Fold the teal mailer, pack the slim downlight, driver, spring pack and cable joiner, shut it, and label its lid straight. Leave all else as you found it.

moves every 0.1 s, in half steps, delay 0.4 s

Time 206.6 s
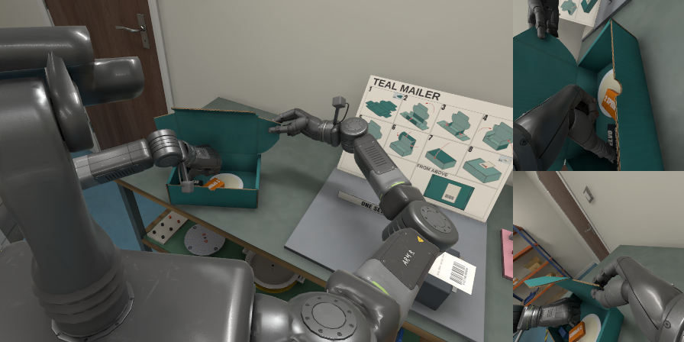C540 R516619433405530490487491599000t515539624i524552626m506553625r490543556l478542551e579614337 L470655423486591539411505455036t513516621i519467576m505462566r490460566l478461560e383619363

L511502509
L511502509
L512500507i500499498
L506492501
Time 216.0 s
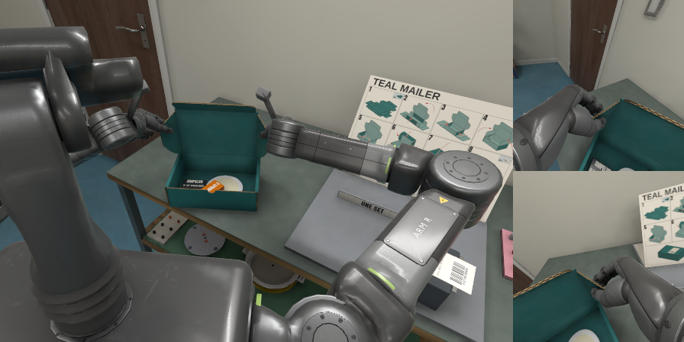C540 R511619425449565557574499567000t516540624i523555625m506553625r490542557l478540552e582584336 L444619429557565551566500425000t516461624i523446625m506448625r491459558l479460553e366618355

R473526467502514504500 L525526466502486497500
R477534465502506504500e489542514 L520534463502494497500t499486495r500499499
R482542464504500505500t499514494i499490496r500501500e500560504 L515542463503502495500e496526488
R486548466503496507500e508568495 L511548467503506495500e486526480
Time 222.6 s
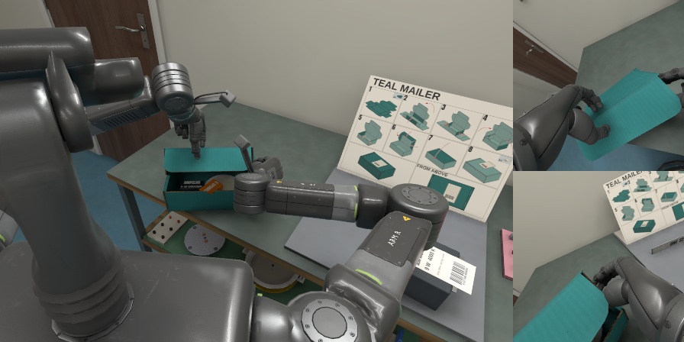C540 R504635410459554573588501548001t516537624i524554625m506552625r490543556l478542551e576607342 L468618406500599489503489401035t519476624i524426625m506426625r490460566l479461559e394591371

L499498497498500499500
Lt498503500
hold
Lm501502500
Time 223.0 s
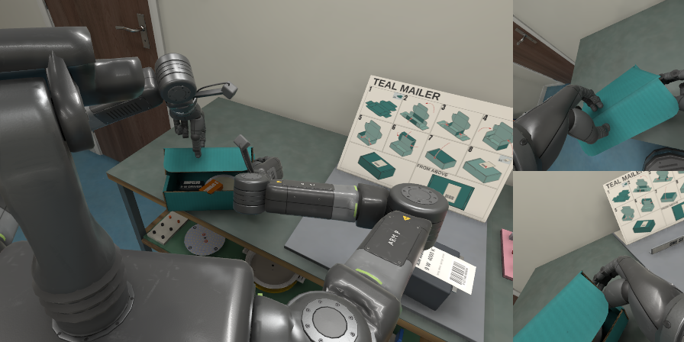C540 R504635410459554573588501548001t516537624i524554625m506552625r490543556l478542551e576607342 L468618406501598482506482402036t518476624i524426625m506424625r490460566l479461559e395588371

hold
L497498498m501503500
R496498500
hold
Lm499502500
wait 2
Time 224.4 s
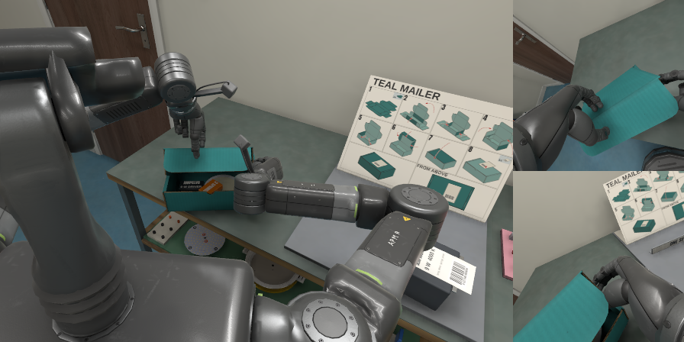C540 R504635410459554573587501549002t515536625i524554625m506552625r490543556l478542551e576607342 L468617406501598481506481402040t515480624i524426625m506426626r490460566l479461559e395588371

R505496487t499492499i500509500m500511500r500498505l500500503e505514491 Lm500498500
R503498490t499492499i500507500r500499504l501498505 Lt499500500
Rt500498500r501497504l501499503
Rt500502500r500498504l501498504
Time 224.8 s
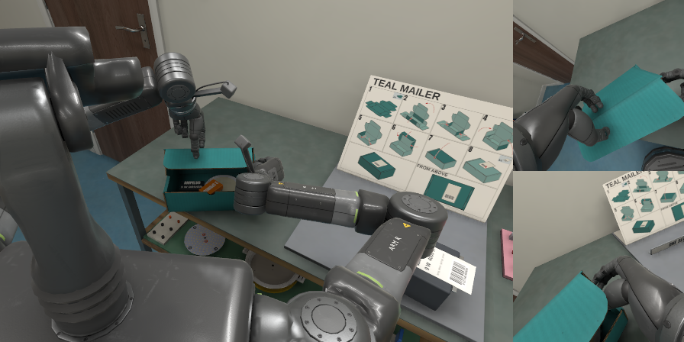C540 R505635410459555573588500548007t516533625i524557625m506554625r490543556l478542551e576611341 L468617406501598481506481402039t516481624i524426625m506428625r490460566l479461559e395588371

Rt500503501
Rr500500502
Rr500500502l500500502 Lt499500501
hold
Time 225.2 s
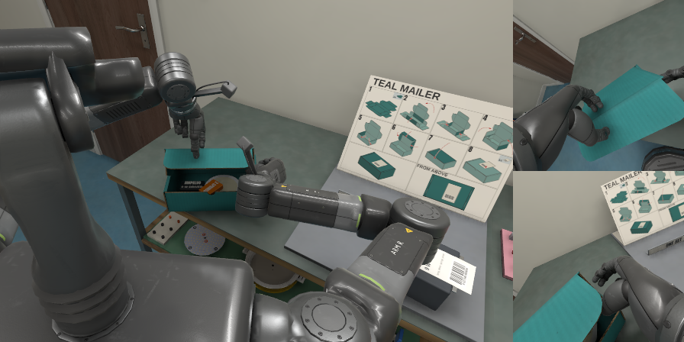C540 R506635408460555573588500548024t515525624i524565625m506565625r490541561l478540555e577613339 L468617406501598481506481402040t515481624i524426625m506426625r490460566l479461559e395588371

Rr500501502
L497500498
hold
Lt499500499
hold
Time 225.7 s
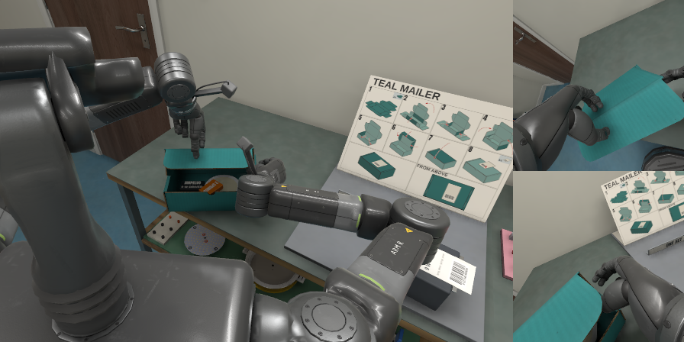C540 R506635408460555573588500548022t515528625i524565625m506565625r490539565l478539559e577613339 L468617406501598481506481402040t515481625i524426625m506426625r490460566l479461559e395588371

hold
R497498489
R499498478e500518493 Lt499499500
R500498469e503528488
R500500465
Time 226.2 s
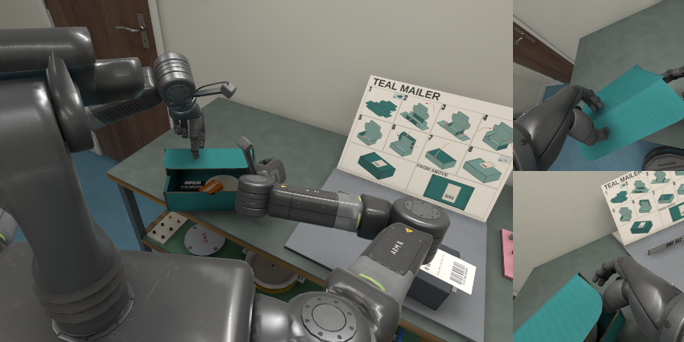C540 R506635408460555573588500548022t515528625i524565625m506565625r490540566l478539559e577613339 L468618406501598481506481402040t515481624i524426625m506426625r490460566l479461559e395588371

R500500465
R505498468
R518496474
R536494479500496496500
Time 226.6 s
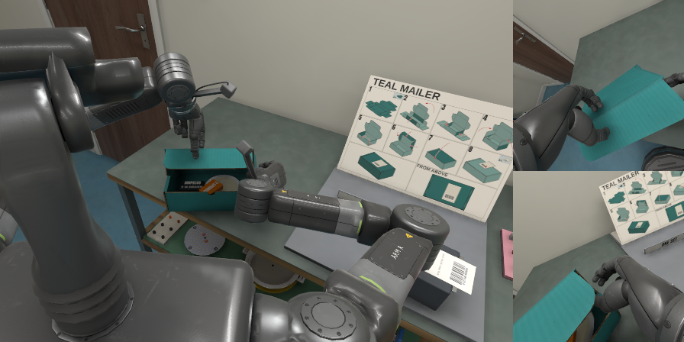C540 R506635404460555573588500548022t515528625i524565625m506565625r490540566l478539559e577616338 L468618406501598481506481402040t515481624i524426625m506426625r490460566l479461559e395588371

R549492496496474476500
R555492514491452457500
R546490528486438445500e563428430
R529490534486436442500e538432455 Lt500499500
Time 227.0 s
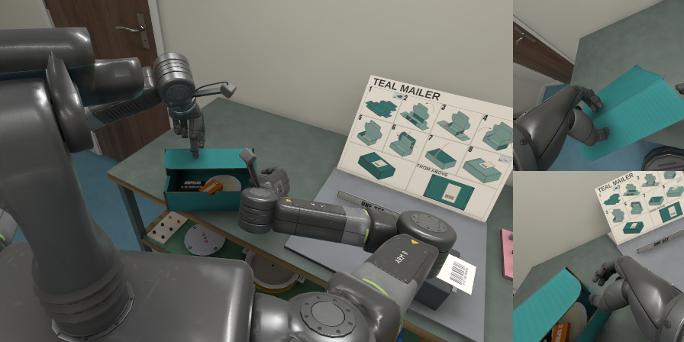C540 R509635398460555573588500548022t515528625i524565625m506565625r490540566l478539559e580617335 L468618406502598481506481402040t515481624i524426625m506426625r490460566l479461559e395588371

R517490538488436442500 Lt500499500
R514490539488434442500
R515490537487434441500 Lt501499500
R513490536487436443500
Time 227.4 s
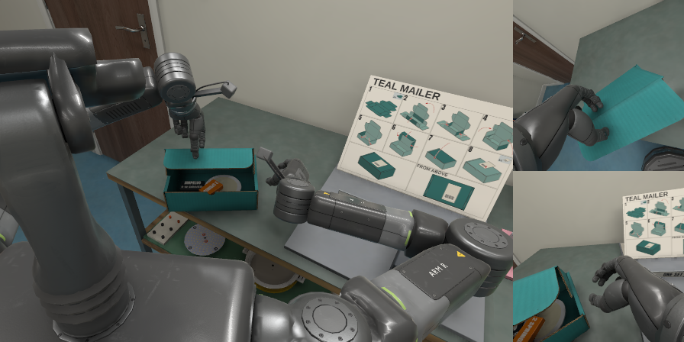C540 R518635401457572555564482574022t515528625i524565625m506565625r490540566l478539559e592607322 L468618405501598481506481402040t514481624i524426625m506426625r490460566l479461559e395588371

R511492537488434442500
R507496539489434444500
R496504549497436463500e473472542 Lt501498500
R485512561501438482500
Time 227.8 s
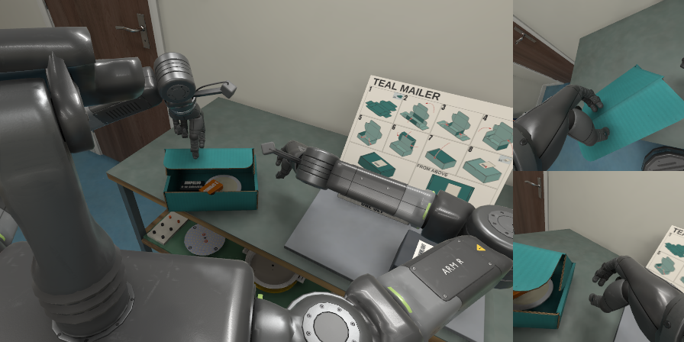C540 R522634408472591530515473595022t515528625i524565625m506565625r490540566l478539559e595597320 L468618406501598481506481402040t514481624i524426625m506426625r490460566l479461559e395588371

R481518568505440496500
R478516571506442501500
R478516571508446502500e447560561
R472520567507446504500e430580566
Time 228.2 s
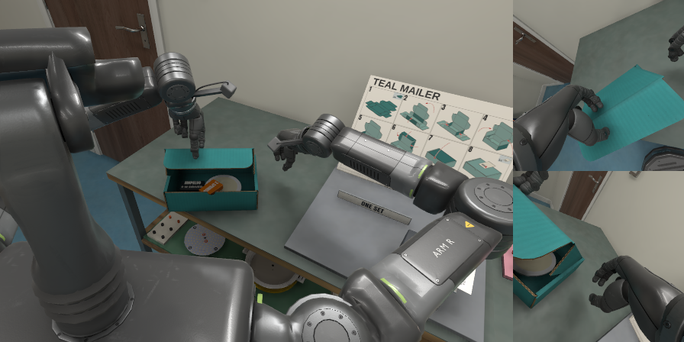C540 R524635417491598517465481592022t515528625i524565625m506565625r490540566l478539559e590589327 L468618406501598481506481402040t515481624i524426625m506426625r490460566l479461559e395588371

R456536562507448504500e410582569
R442546549507458504500e405558565
R437550523503476502500e431536541
R445542502e466522517
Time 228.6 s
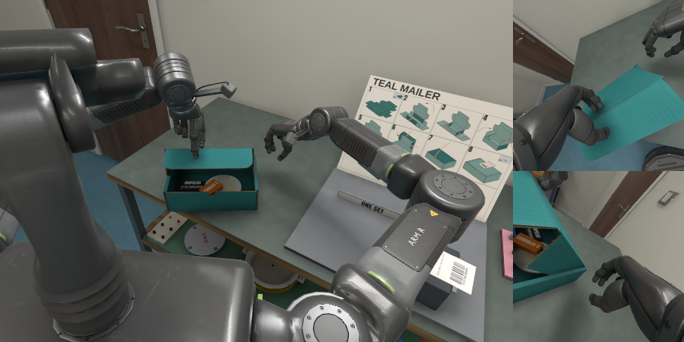C540 R519638432484598515432478570022t515528625i524565625m506565625r490540566l478539559e582595338 L468618406501598481506481402040t515481624i524426625m506426625r490460566l479461559e395588371

R462528486e493516500
R478516482e506510494
hold
Lt500499500
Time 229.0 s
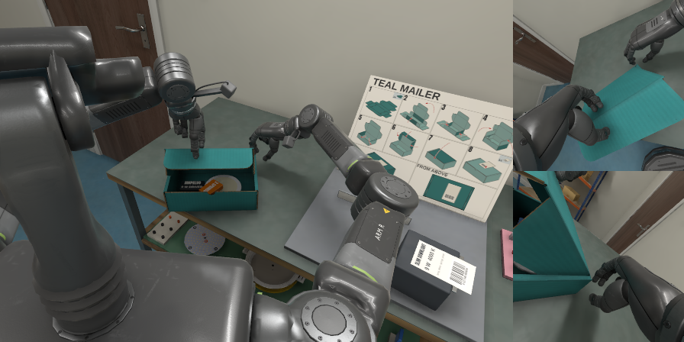C540 R508648440478597513418474551022t515528625i524565625m506565625r490540566l478539559e565608350 L468618406501598481506481402040t516481625i524426625m506426625r490460566l479461559e395588371

hold
hold
hold
Lt500499500
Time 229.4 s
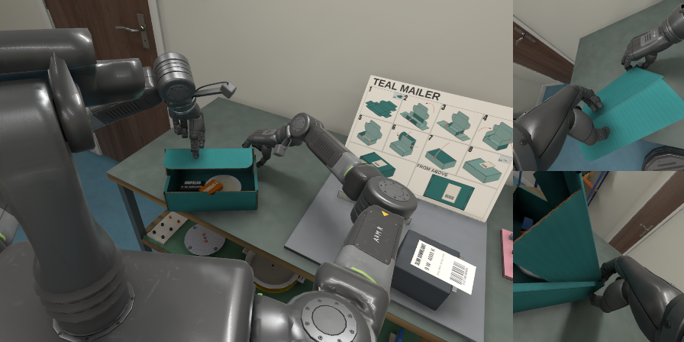C540 R504651438478597513418474551022t515528625i524565625m506565625r490540566l478539559e565610350 L468617406501598481506481402039t515480624i524426625m506426625r490460566l479461559e395588371

R498498496 L499500497506500501500t500495500i500503501m500503501
R499498495 L500504496521500501500i500504501m500504501
R500498493 L500508493534500502500t500494500i500504500m500504500e481498496
L500512493541500501500t500496500
L500514493543500502500t501491498i500504499m500503499r500500499
L499516495543500502500t501489498i500504499m500504499r500500498l500499498
L499516495543500502500t501488497i499504499m500504499r500500497l500500497
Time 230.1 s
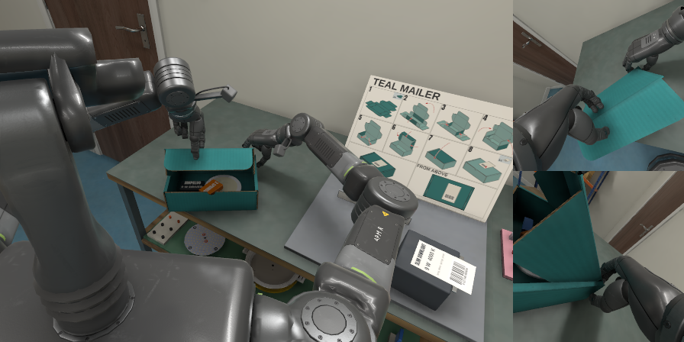C540 R504651437478597513418474551022t515528625i524565625m506565625r490540566l478539559e565610349 L468618406501599489506489401036t515480625i524429626m506429626r490460566l479461559e395589371

Ri500499500 L499516495543500502500t501492499m500502500r500500497
L499518495543500502500i500501500l500499498
L500520496543500502500r500499498
Ri500498500 L499520497543502502500e506512501
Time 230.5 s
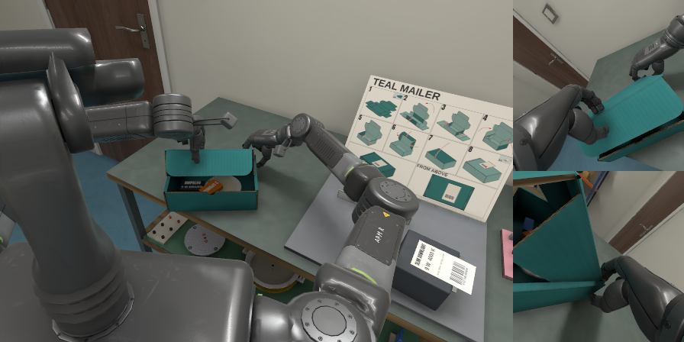C540 R504651437478597513418474551022t515528625i524566625m506565625r490540566l478539559e566610349 L468620405499598518506519402030t515477624i524433625m506432625r490460564l479461558e392589370

L499520497543502502500t501496499i500501500e511512502
L499524495542500504500t501498500e519516504
Ri500498499 L500534488537500504500m500501499e523526504
L500540481531500502500e523532504
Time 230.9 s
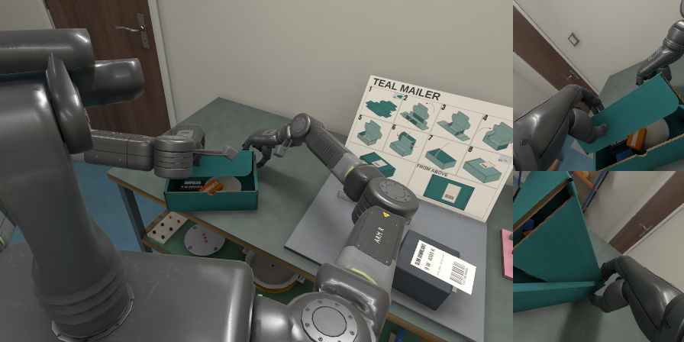C540 R504651437478597513418474551022t515528625i524566626m506565625r490540566l478539559e565610349 L468623405498589546505547412025t514473624i524434625m506433625r490459561l478460556e392591370

L499544478528500500500e526532504
L503544479526500499500i500502500e521556501
L505538484523502500500e497624482
L498534487518500501500e482640471
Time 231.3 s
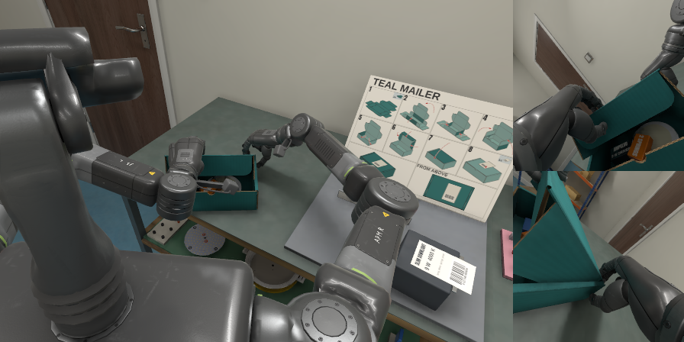C540 R504651437478597513418474551022t515528625i524566626m506565625r490540566l478539559e565610349 L468627404496573568503569427022t515471623i524434625m506434624r490459561l478460555e395594371

L493528491515498502500t503499500e488596474
L496516495l501500499
Lr500500499
hold
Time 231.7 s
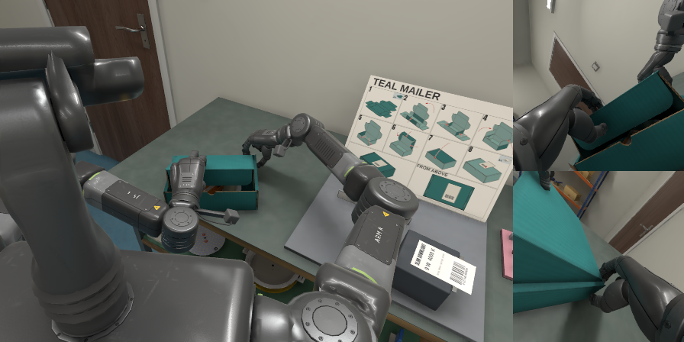C540 R504651437478597513418474551022t515528625i524565625m506565625r490540566l478539559e565610349 L469634400497561579503579439024t514472624i524433625m506433624r490459561l478460555e398608370

hold
Rt500497500i500502500m500503500 L497500501487500499500t501499500i499502499m500501500e492514493
Ri501503500 L497500501471500499500t500499500i500501500m500501500e488524488
L497498501462500498500t500501500i500499500m500499500
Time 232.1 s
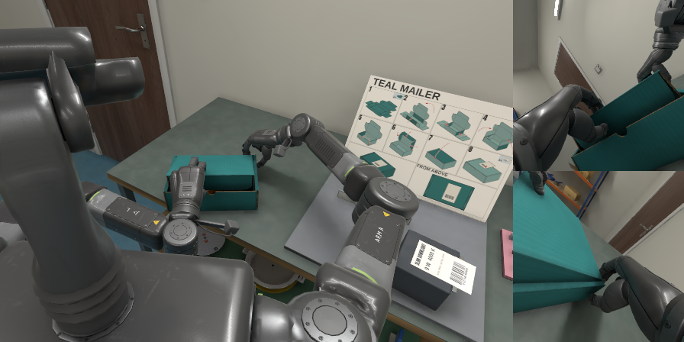C540 R504651437478597513418474551022t515528625i524565625m506565625r490540566l478539559e565610349 L469636399496556583503583444025t515473624i524433625m506433624r490459561l479460555e396620367

Ri501502500 L496498502459500499500
Ri500502500 L496498502459500499500
R500494500 L496500502460500497500
R512478503 L497500505460500497500t500495499e497484505
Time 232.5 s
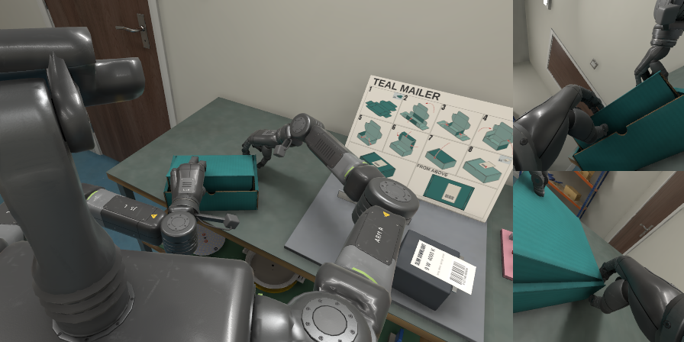C540 R504651437478597513418474551026t515526625i524567625m506568625r490540566l478539559e565610349 L469637399496566575503575434027t515475624i524433625m506433624r490459560l479460555e395622366

R526460506503502499500 L498500503459500499500i500501500m500501500
R548438505501506498500i500499500 L498500503459500499500t500496499
R563426500498514496500 L499506502460500497500
R570424472489534491500 L499510502462500498500t500497500m500502500e504498500
